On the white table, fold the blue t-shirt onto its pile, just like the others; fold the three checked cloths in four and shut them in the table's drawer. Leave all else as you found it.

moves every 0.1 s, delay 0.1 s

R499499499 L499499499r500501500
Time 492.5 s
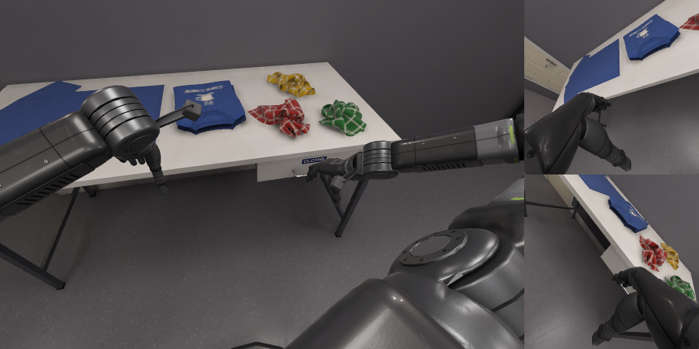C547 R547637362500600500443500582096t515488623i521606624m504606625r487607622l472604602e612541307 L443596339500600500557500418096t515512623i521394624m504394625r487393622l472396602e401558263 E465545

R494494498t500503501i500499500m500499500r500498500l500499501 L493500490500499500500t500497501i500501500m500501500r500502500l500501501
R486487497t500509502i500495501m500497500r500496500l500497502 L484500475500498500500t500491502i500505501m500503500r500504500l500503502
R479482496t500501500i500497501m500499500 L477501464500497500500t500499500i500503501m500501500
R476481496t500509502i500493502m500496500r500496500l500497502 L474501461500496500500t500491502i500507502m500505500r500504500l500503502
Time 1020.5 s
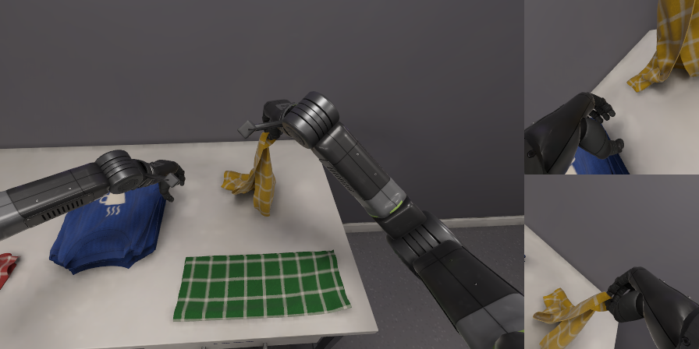C545 R506588374490593536476462589000t516545621i521557625m504555623r487553622l473555609e573598302 L437634367502600508479508403045t515483624i521423626m504423626r488423622l472421609e381572279 E497545

R503459494506493502500
R503459493507492502500
R503460493507493503500
R504459492507494503500
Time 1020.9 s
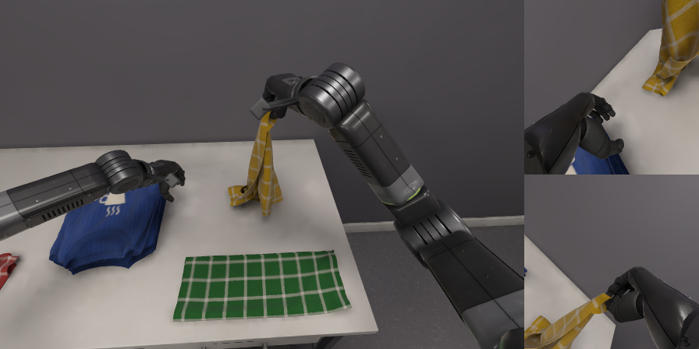C545 R507572372483588544468453582000t516545621i521557625m504555623r487553622l473555609e576593305 L437634367502600508479508403045t515483624i521423626m504423626r488423622l472421609e382572279 E497545

R504460491506496503500
R504459490505497503500
R503460490505497502500
R503460490505497502500
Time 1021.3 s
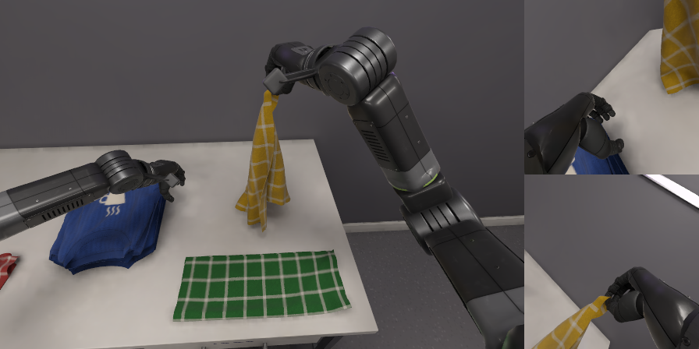C545 R507555369477584549466446577000t516545621i521557625m504555623r487553622l473555609e577587308 L437634367502600508479508403045t515483624i521423626m504423626r488423622l472421609e381572279 E497545

R503460490505497502500
R504459490505497503500
R504459490505497503500e502479507
R503462490505497503500
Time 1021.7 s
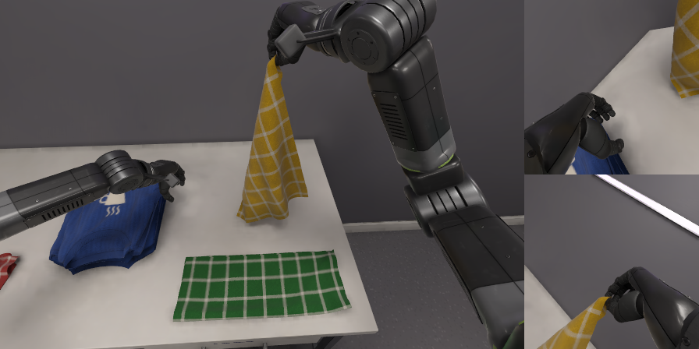C545 R508539366473579554464439571000t516545621i521557625m504555623r487553622l473555609e576579311 L437634367502600508479508403045t515483624i521423626m504423626r488423622l472421609e381572279 E497545

R503475493
hold
hold
hold
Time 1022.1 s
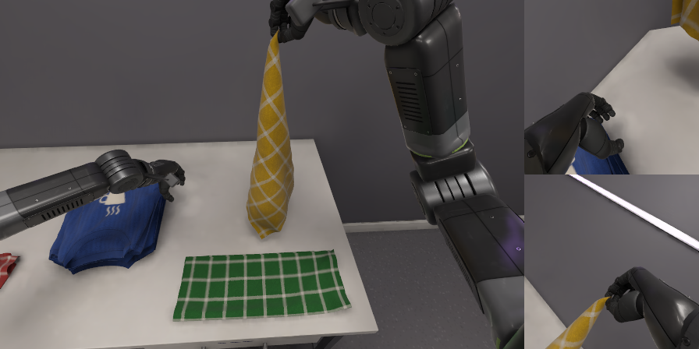C545 R508531364470577556464436568000t516545621i521557625m504555623r487553622l473555609e576573313 L437633367502600508479508403045t515483624i521423626m504423626r488423622l472421609e381572279 E497545

R501499499
R501498499501500500500
hold
hold
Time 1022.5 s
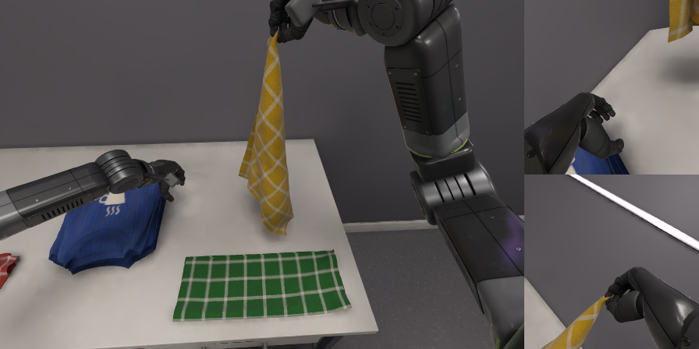C545 R508531364470577557464436568000t515545621i521557625m504555623r487553622l473555609e576573313 L437633367502600508479508403045t515483624i521423626m504423626r488423622l472421609e381572279 E497545

hold
hold
hold
hold
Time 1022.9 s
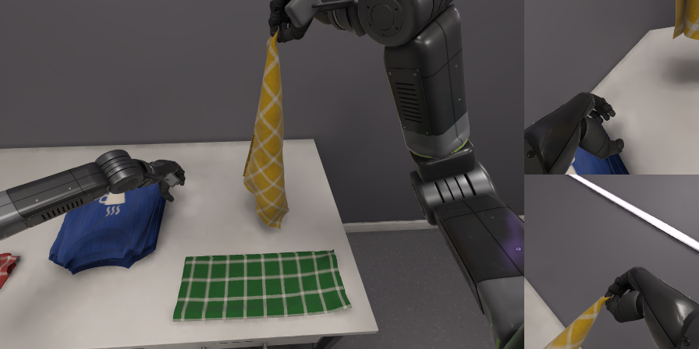C545 R508531364470577557464436568000t515545621i521557625m504555623r487553622l473555609e576574313 L437633367502600508479508403045t515483624i521423626m504423626r488423622l472421609e381572279 E497545

hold
hold
hold
hold
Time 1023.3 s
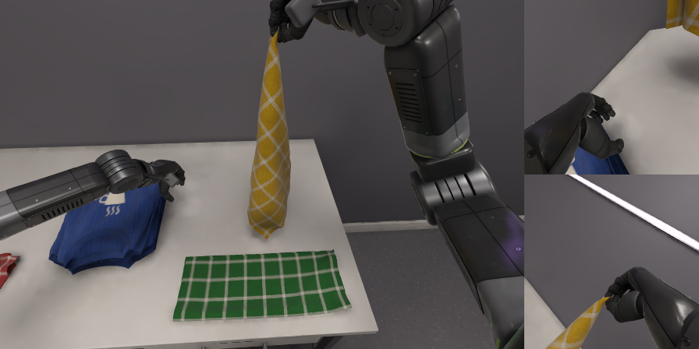C545 R508531364470577557464436568000t515545621i521557625m504555623r487553622l473555609e576574313 L437633367502600508479508403045t515483624i521423626m504423626r488423622l472421609e381572279 E497545

hold
R501499498
hold
hold
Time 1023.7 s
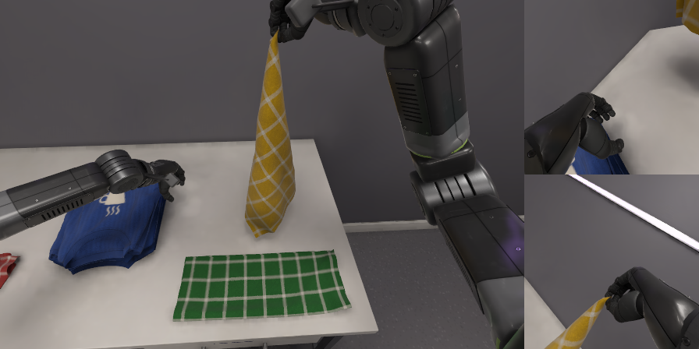C545 R508531364470577557464436568000t515545621i521557625m504555623r487553622l473555609e576574313 L437633367502600508479508403045t515483624i521423626m504423626r488423622l472421609e381572279 E497545

hold
hold
hold
hold
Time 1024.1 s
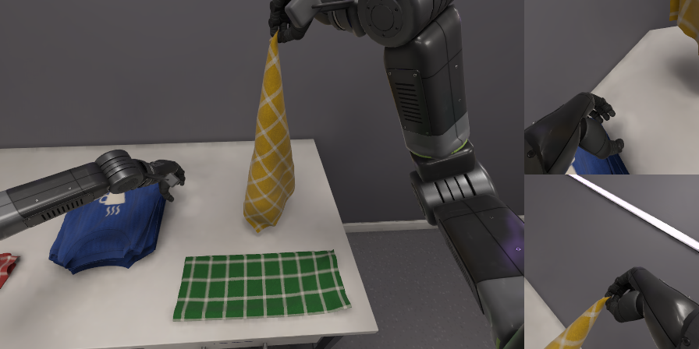C545 R508531364470577557464436568000t515545621i521557625m504555623r487553622l473555609e576574313 L437633367502600508479508403045t515483624i521423626m504423626r488423622l472421609e381572279 E497545

hold
hold
hold
hold
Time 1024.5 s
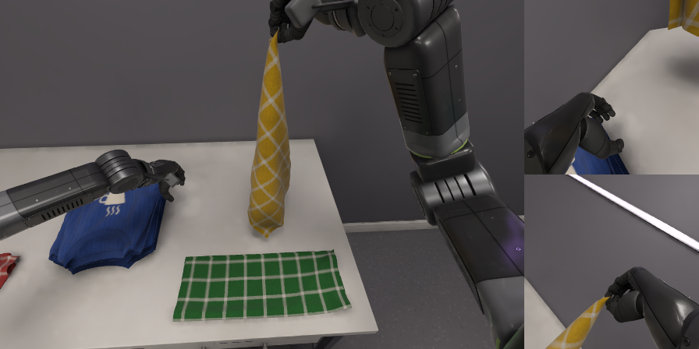C545 R508531364470577557464436568000t515545621i521557625m504555623r487553622l473555609e576574313 L437633367502600508479508403045t515483624i521423626m504423626r488423622l472421609e381572279 E497545

hold
hold
hold
hold
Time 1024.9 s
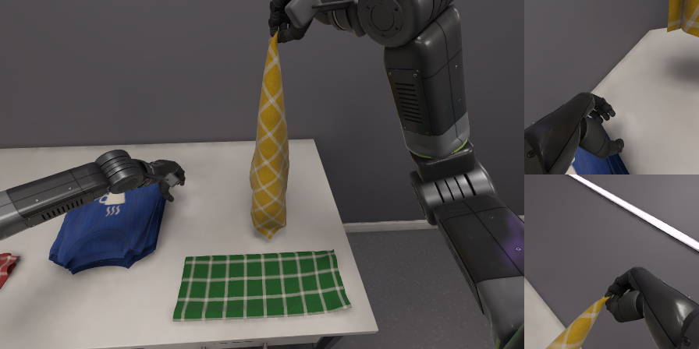C545 R508531364470577557464436568000t515545621i521557625m504555623r487553622l473555609e576574313 L437633367502600508479508403045t515483624i521423626m504423626r488423622l472421609e381572279 E497545

hold
hold
hold
hold
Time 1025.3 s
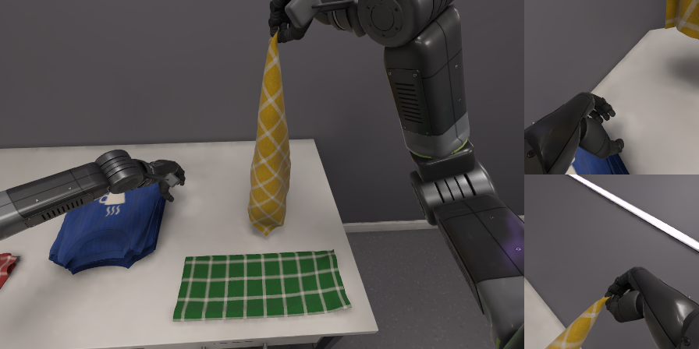C545 R508531364470577557464436568000t515545621i521557625m504555623r487553622l473555609e576574313 L437633367502600508479508403045t515483624i521423626m504423626r488423622l472421609e381572279 E497545

hold
hold
hold
hold
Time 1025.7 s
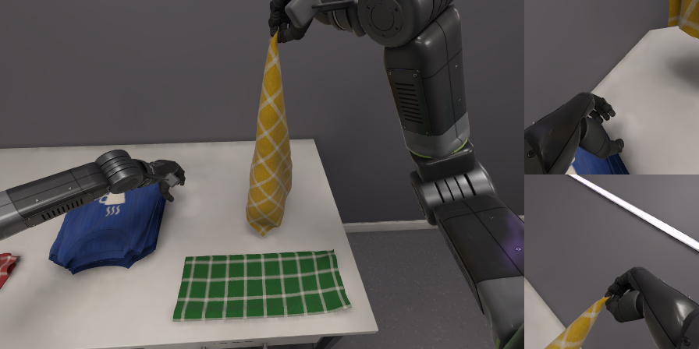C545 R508531364470577557464436568000t515545621i521557625m504555623r487553622l473555609e576574313 L437633367502600508479508403045t515483624i521423626m504423626r488423622l472421609e381572279 E497545

hold
hold
hold
hold
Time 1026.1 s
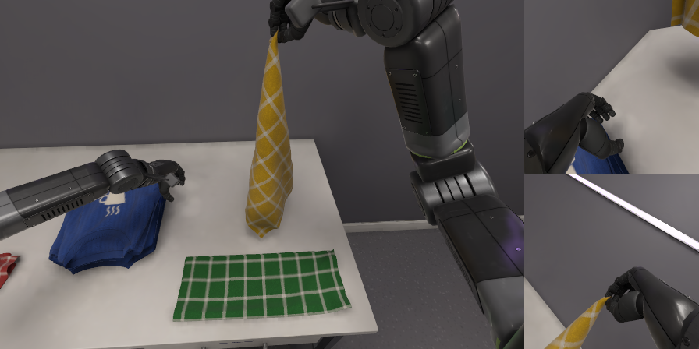C545 R508531364470577557464436568000t515545621i521557625m504555623r487553622l473555609e576574313 L437633367502600508479508403045t515483624i521423626m504423626r488423622l472421609e381572279 E497545

hold
hold
hold
hold
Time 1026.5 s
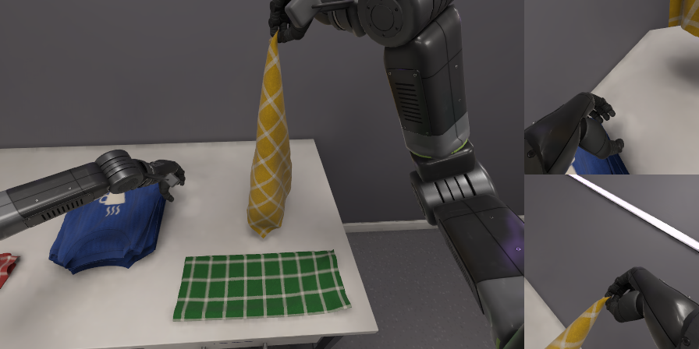C545 R508531364470577557464436568000t515545621i521557625m504555623r487553622l473555609e576574313 L437633367502600508479508403045t515483624i521423626m504423626r488423622l472421609e381572279 E497545

hold
hold
hold
hold
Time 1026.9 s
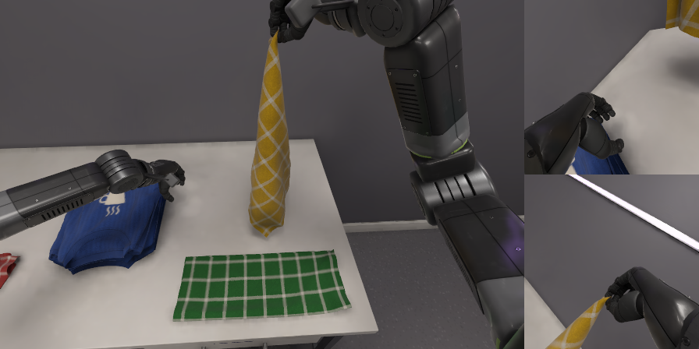C545 R508531364470577557464436568000t515545621i521557625m504555623r487553622l473555609e576574313 L437633367502600508479508403045t515483624i521423626m504423626r488423622l472421609e381572279 E497545

hold
hold
hold
hold
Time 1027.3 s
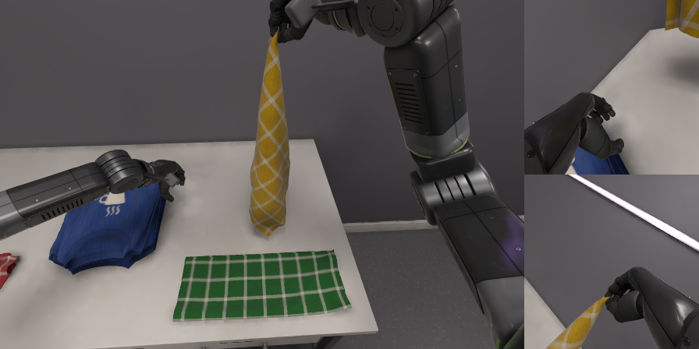C545 R508531364470577557464436568000t515545621i521557625m504555623r487553622l473555609e576574313 L437633367502600508479508403045t515483624i521423626m504423626r488423622l472421609e381572279 E497545

hold
hold
hold
hold
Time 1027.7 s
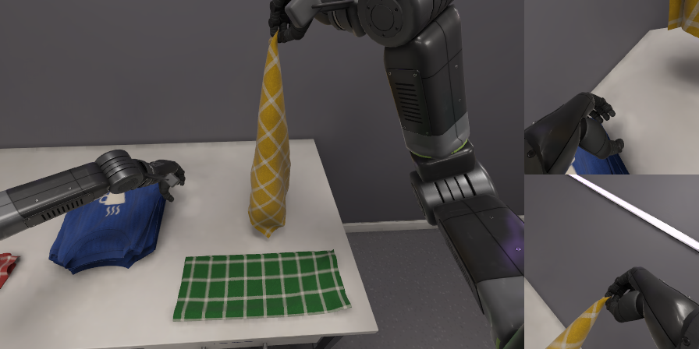C545 R508531364470577557464436568000t515545621i521557625m504555623r487553622l473555609e576574313 L437633367502600508479508403045t515483624i521423626m504423626r488423622l472421609e381572279 E497545

hold
hold
hold
hold
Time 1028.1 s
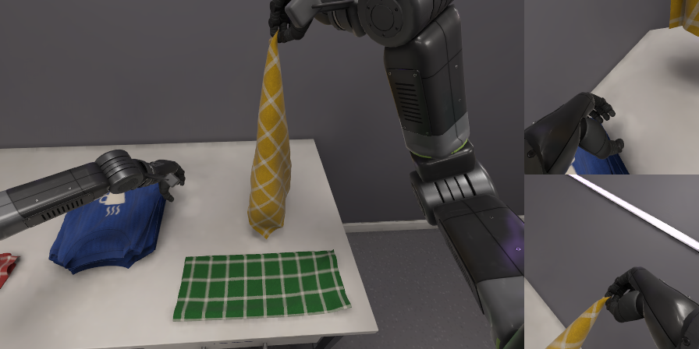C545 R508531364470577557464436568000t515545621i521557625m504555623r487553622l473555609e576574313 L437633367502600508479508403045t515483624i521423626m504423626r488423622l472421609e381572279 E497545

hold
hold
hold
hold
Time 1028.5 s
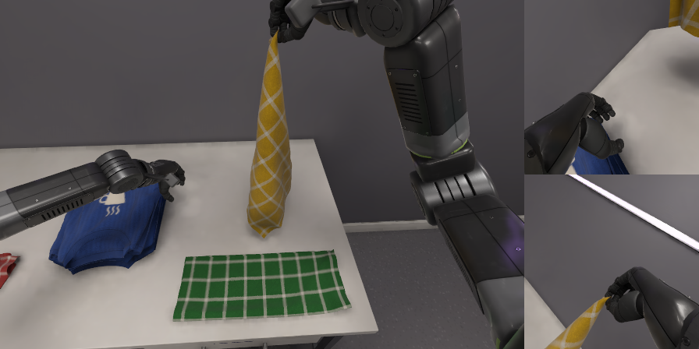C545 R508531364470577557464436568000t515545621i521557625m504555623r487553622l473555609e576574313 L437633367502600508479508403045t515483624i521423626m504423626r488423622l472421609e381572279 E497545

hold
hold
hold
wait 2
R501498497499496500500 L502496495505503498500
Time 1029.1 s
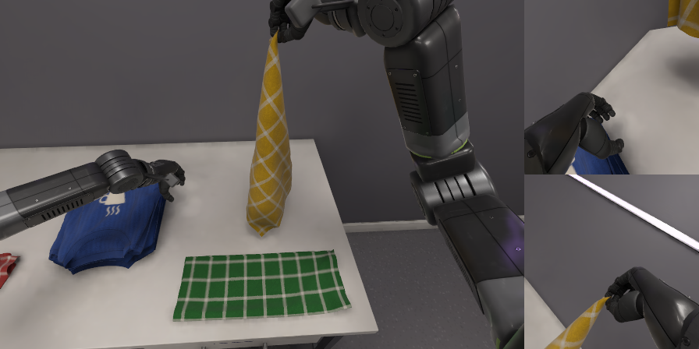C545 R508531364470577557464436568000t515545621i521557625m504555623r487553622l473555609e576574313 L437633367502600508479508403045t515483624i521423626m504423626r488423622l472421609e381572279 E497545

R500498494499491499500 L502493491509507496500
R500497493499489499500 L502491488511509495500
R499497492499489499500 L502491488511509494500
R499497493499489499500 L502492489511509494500
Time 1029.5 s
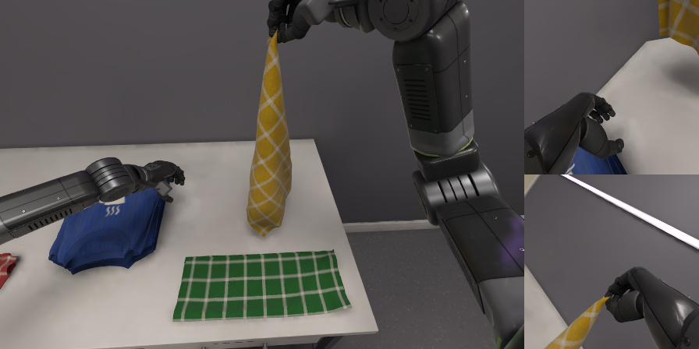C545 R508530362466578553457437564000t515545621i521557625m504555623r487553622l473555609e578574312 L437631364507598518472519406045t515483624i521423626m504423626r488423622l472421609e378573273 E497545

R499497494499489499500 L502492489511509494500l500499500
R499498494499489499500 L503492489511509494500
R499497493499489499500 L503492490511509494500
R500497493499489499500 L502493490511509494500
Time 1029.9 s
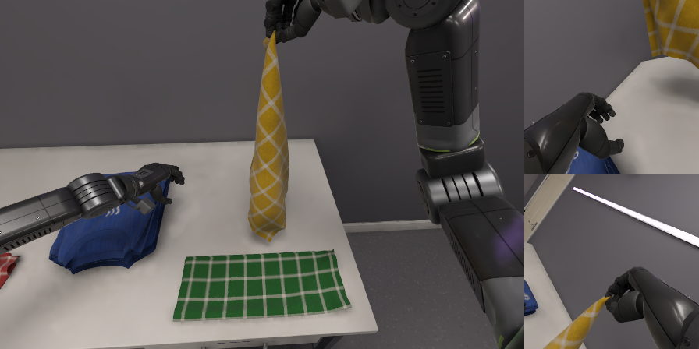C545 R507530360459579546446439558000t515545621i521556624m504555623r487553622l473555609e579573312 L439628361518593531463536414045t515483624i521423626m504423626r488423622l472421609e373573265 E497545

R500497493499489500500 L502492489512509494500
R499497494499490500500 L502492489511509494500
R499497494498489499500 L502492489511509494500
R499497493499489499500 L502493490511509494500
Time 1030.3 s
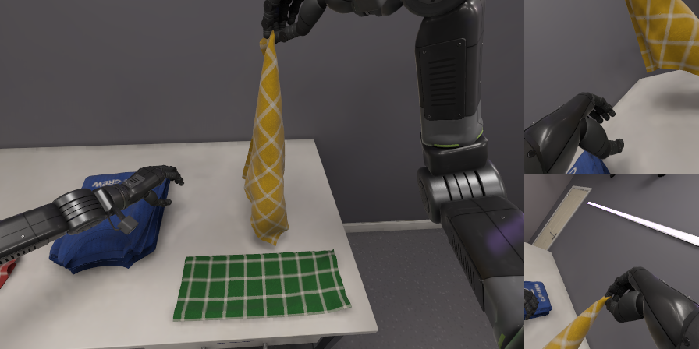C545 R506529358454580538438440550000t515545621i521556624m504555623r487553622l473555609e579573312 L440625358530585542457552426045t515483624i521423626m504423626r488423622l472420609e371574259 E497545

R499497493499489499500 L502494490511508495500
R499497494499489499500 L503493491511508494500
R499497494499490499500 L503494491510508494500
R500498494499491499500 L503495492503504492500
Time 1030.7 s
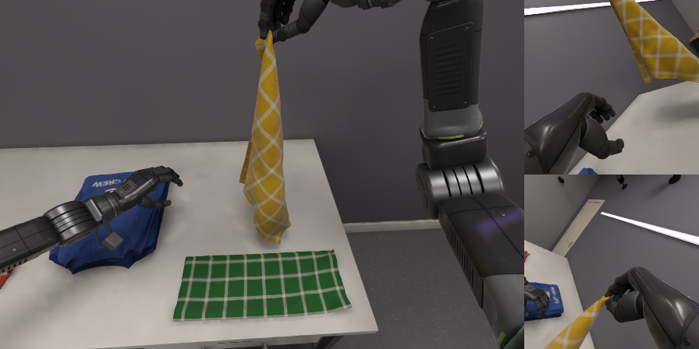C545 R504528355450581529429442541000t515545621i521556624m504555623r487553622l473555609e577571313 L441622354542575550453566441045t515483624i521423626m504423626r488423622l472420609e370576255 E497545

R500499495499492499500 L503496493496499489500
R500498496500493499500 L503496493492497487500
R500498496500493499500 L503497493492496488500
R500498495500493499500 L503497494492496488500
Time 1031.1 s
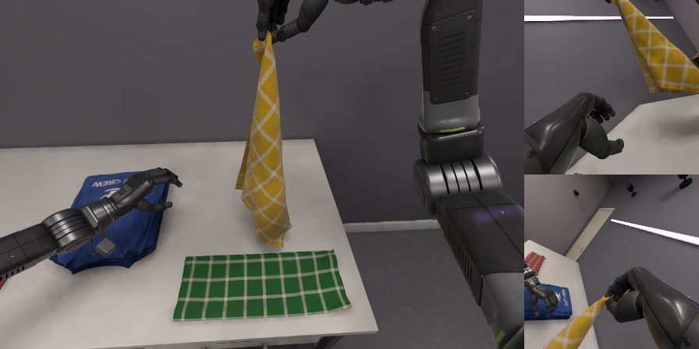C545 R504528353448583522424444533000t515545621i521556624m504555623r487553622l473555609e576570314 L442621351553569549462571441045t515483624i521423626m504423626r488423622l472420609e370577253 E497545

R500499495500493500500 L503498494491497488500
R500498496500493500500 L503498494491497488500
R500499496500493499500 L504498493492496488500
R500498496500493499500 L504498493492496488500
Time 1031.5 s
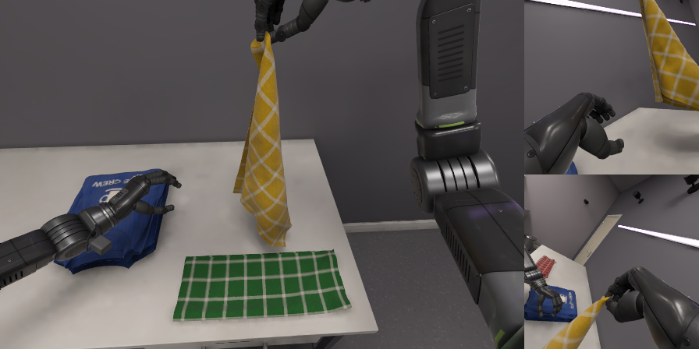C545 R503528352447583517421444525000t515546621i521556624m504555623r487553622l473555609e575569314 L443620349563565543478568431045t515483624i521423626m504423626r488423622l472420609e369578251 E497545

R500499496500493499500 L503498493492496488500
R500498496500493499500 L503497494492497488500
R500498496500493499500 L503498493491497488500
R500498495500493499500 L503498494491496488500
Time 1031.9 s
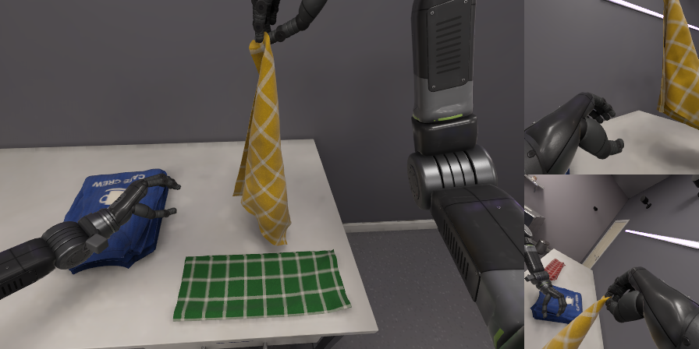C545 R503528351447584512418445517000t515546621i521556624m504555623r487553622l473555609e573568315 L444619347571558540493562422045t515483624i521423626m504423626r488423622l472420609e369580248 E497545

R500499495500493499500 L503499493492496488500
R500499495500493499500 L504498493492496488500
R500498496500493500500 L504497494492497488500
R500498496500493500500 L504498493491497488500
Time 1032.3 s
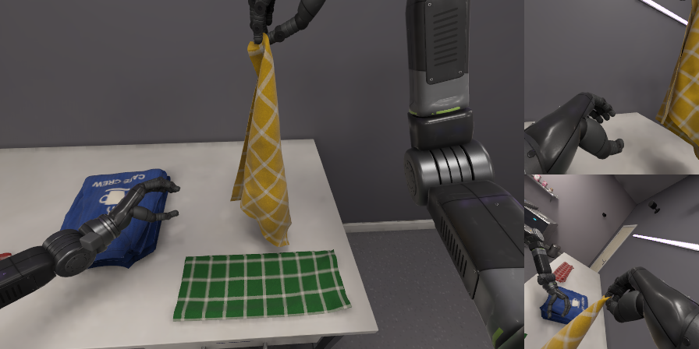C545 R502528349447585506416447508000t515546621i521556624m504555623r487553622l473555609e571566316 L445619344578550537507552415045t515483624i521423626m504423626r488423622l472420609e369582245 E497545

R500498496500493499500 L504498493492497488500
R500498496500494499500 L503498493492496488500
R499498496500493499500 L503498494492496488500
R499499496500493499500 L504499493492496488500
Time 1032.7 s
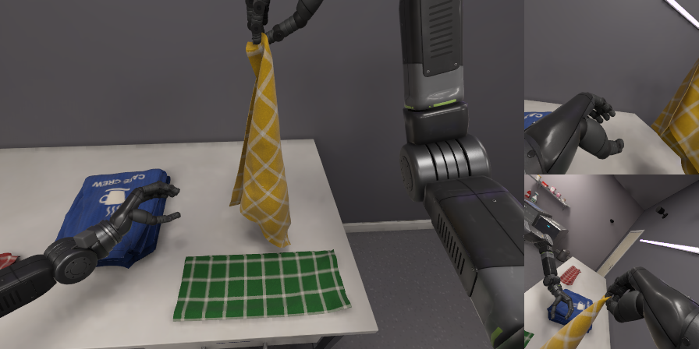C545 R501527348447585501415447500000t515546621i521556624m504555623r487553622l473555609e569564316 L446618342584540536520539410045t515483624i521423626m504423626r488423622l472420609e369584243 E497545

R499499495500493499500e500492501 L504499493491497488500
R500499495500493499500e504492500 L504498493491497488500
R501498496500493499500e502492500 L504497493492496488500
R500499496499493499500e498492501 L504499492492496488500
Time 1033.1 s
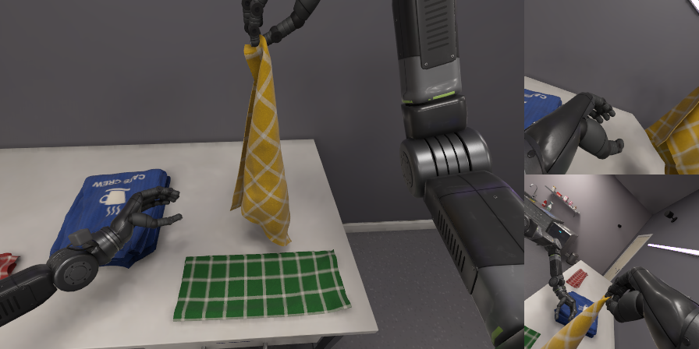C545 R500527346449586496415449492000t515546621i521556624m504555623r487553622l473555609e569561317 L448617340589530536529524407045t515483624i521423626m504423626r488423622l472420609e370585241 E497545

R499498496500493499500e498491501 L503498493492496488500
R499498496500493500500e501490501 L504498493492497488500
R500498496500494500500e500494500 L504499493492497488500
R501498497500496500500e500495500 L503499495495498492500e501503496
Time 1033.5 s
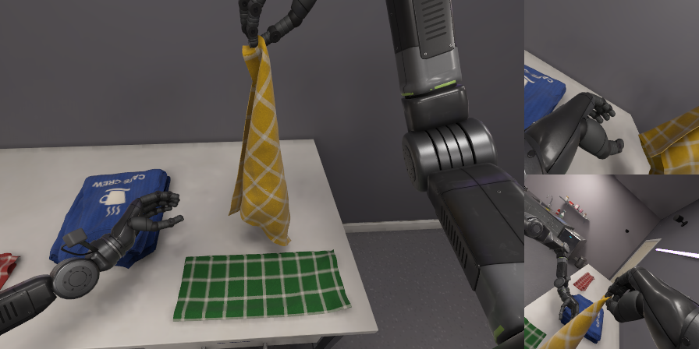C545 R500527345451586490415450483000t515546621i521556624m504555623r487553622l473555609e569558317 L449617337591518538537507407045t515483624i521423626m504423626r488423622l472420609e370585239 E497545

L502498498498499497500e501503497
hold
hold
L501499499
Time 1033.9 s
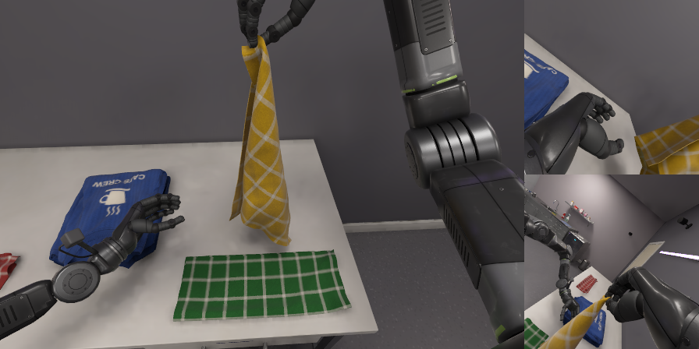C545 R500527344451587489416450480000t515546621i521556624m504555623r487553622l473555609e569557317 L449617336591514539539500408045t515483624i521423626m504423626r488423622l472420609e370586238 E497545

hold
R502499498
L502499498
R502500498
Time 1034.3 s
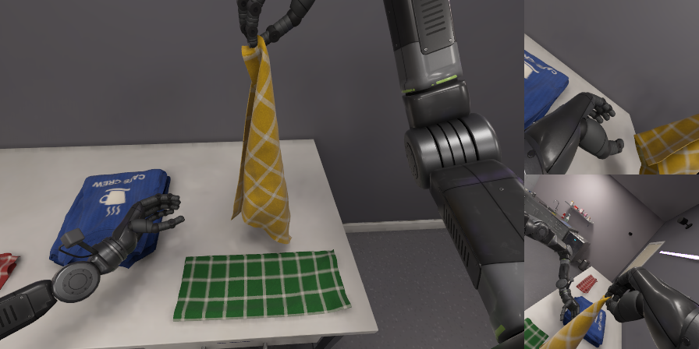C545 R500527344451587489416450480000t515546621i521556624m504555623r487553622l473555609e569557317 L449617336591514539539500408045t515483624i521423626m504423626r488423622l472420609e370586238 E497545

L502499499
hold
hold
hold
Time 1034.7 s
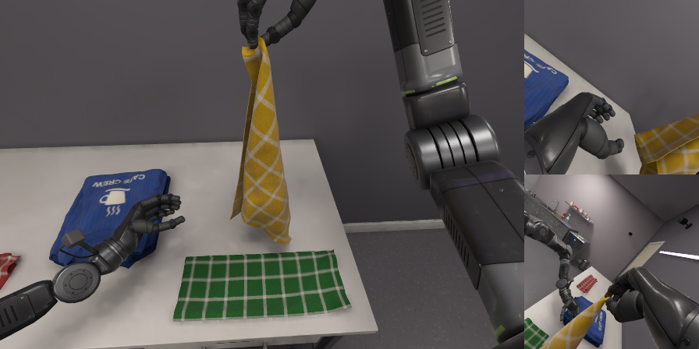C545 R500528344451587489416450481000t515546621i521556624m504555623r487553622l473555609e569557317 L449617336591514539539500408045t515483624i521423626m504423626r488423622l472420609e370587238 E497545

R502498498
hold
hold
hold
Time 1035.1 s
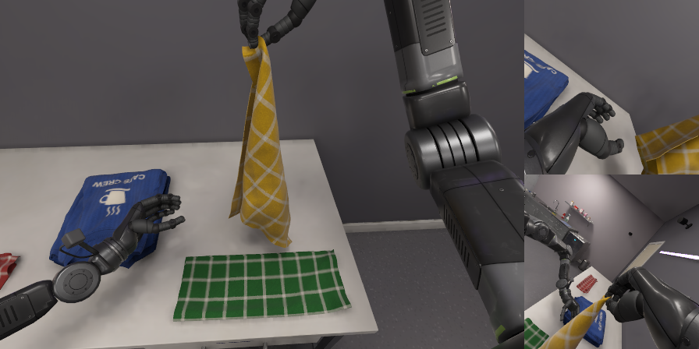C545 R500527344451587489416450480000t515546621i521556624m504555623r487553622l473555609e569557317 L450617336591514539539500408045t515483624i521423626m504423626r488423622l472420609e370587238 E497545

hold
hold
hold
hold
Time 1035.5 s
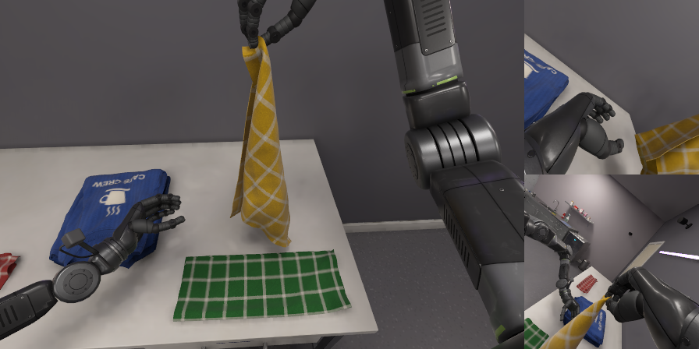C545 R500527344451587489416450481000t515546621i521556624m504555623r487553622l473555609e569557317 L449617336591514539539500408045t515483624i521423626m504423626r488423622l472420609e370587238 E497545

hold
hold
hold
hold
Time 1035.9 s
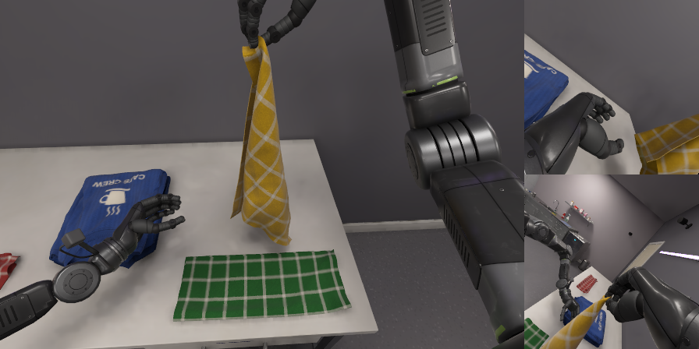C545 R500527344451587489416450480000t515546621i521556624m504555623r487553622l473555609e569557317 L450617336591514539539500408045t515483624i521423626m504423626r488423622l472420609e370587238 E497545

hold
hold
hold
hold
L510500491500495500500
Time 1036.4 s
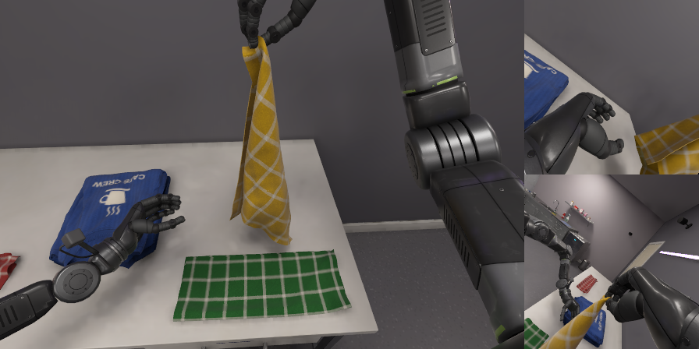C545 R500527344451587489416450480000t515546621i521556624m504555623r487553622l473555609e569557317 L450617336591514539539500408045t515483624i521423626m504423626r488423622l472420609e370587238 E497545

L519502484500490500500
L525504479500488500500
L525505479500487500500m500501500l500501500
L524505480500487500500
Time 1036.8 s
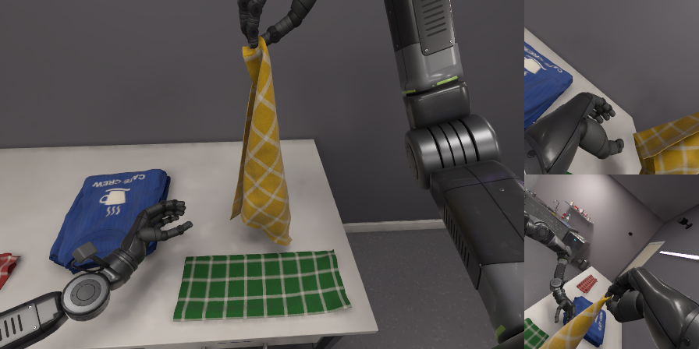C545 R500527344451587489416450480000t515546621i521556624m504555623r487553622l473555609e569557317 L455618331586514549549500413045t515483624i521423626m504423626r488423622l472420609e371590238 E497545

L524504481500488500500
L524504483500489500500
L524503488500491500500
L523502493500493500500
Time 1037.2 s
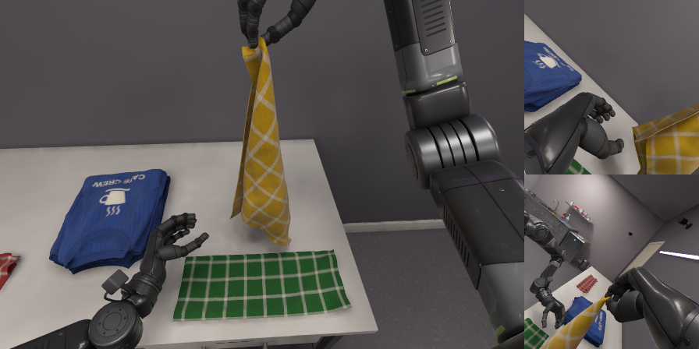C545 R500527344451587489416450481000t515546621i521556624m504555623r487553622l473555609e569557317 L464620325577514563563500423045t515483624i521423626m504424626r488423622l472421609e378601237 E497545

L523501497500494500500
L522501499500495500500
L522502500500495500500
L520501501501495500500
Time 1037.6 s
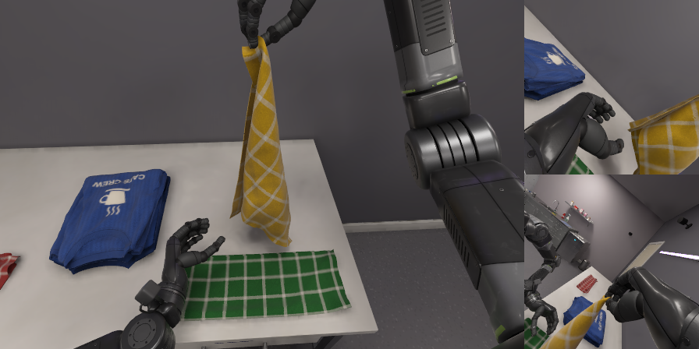C545 R500527344451587489416450480000t515546621i521556624m504555623r487553622l473555609e569557317 L472621323570514570570500429045t515483624i521423626m504424626r488423622l472421609e388613238 E497545

L518501502501496500500
L514499505500497500500
L511498508
L507497510
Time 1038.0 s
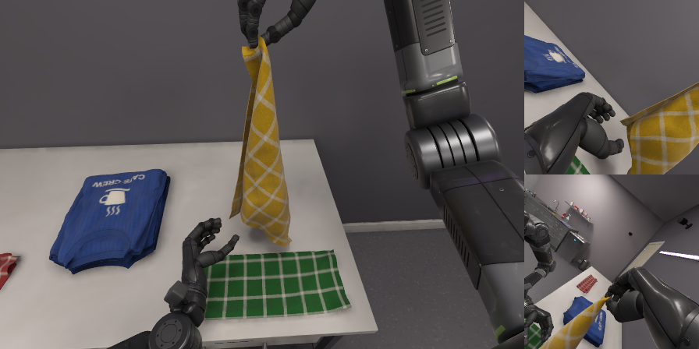C545 R500527344451586489416450480000t515546621i521556624m504555623r487553622l473555609e568557317 L479622325566514574574500433045t515483624i521423626m504424626r488423622l472421609e397620240 E497545

L505497510
L503497507
hold
hold
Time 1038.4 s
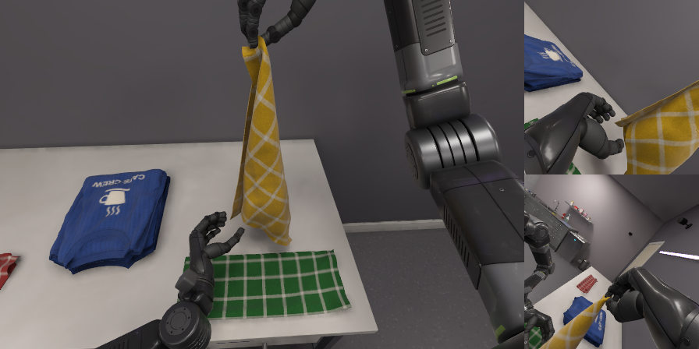C545 R500527344451586489416450480000t515546621i521556624m504555623r487553622l473555609e568557317 L482621329566514574575500433045t515483624i521423626m504424626r488423622l472421609e400622243 E497545

hold
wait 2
L499500499
hold
hold
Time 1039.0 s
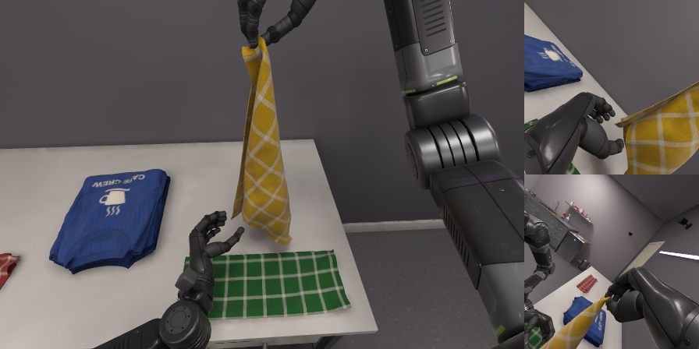C545 R500527344451586489416450481000t515546621i521556624m504555623r487553622l473555609e568557317 L481621329566514574575500433045t515483624i521423626m504424626r488423622l472421609e400622243 E497545

hold
L501498503
L501498507
L501497510
L500498510
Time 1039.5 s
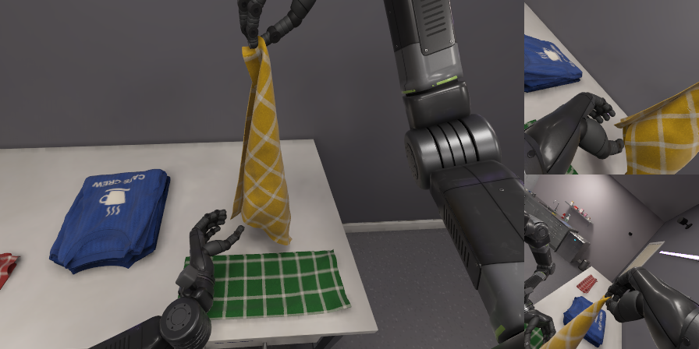C545 R500527344451586489416450480000t515546621i521556624m504555623r487553622l473555609e568557317 L482621331566514574575500433045t515483624i521423626m504424626r488423622l472421609e400622244 E497545

L500497510
L501496509e500498510
L501495508
L501495507
